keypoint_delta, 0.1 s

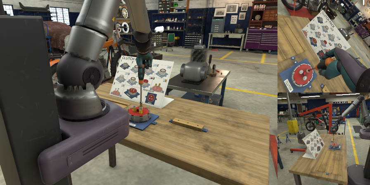R 12 250 955, -1 100 -1, 12 1 99, 22, tips 14 26 125, 24 63 126, 6 63 124, -10 42 56, -22 42 51. Base. Camera 489, 0 34 94, 100 0 0

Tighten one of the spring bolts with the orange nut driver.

R499501499497500518507499485t505519495i498488497m500493497r500500500l500500500
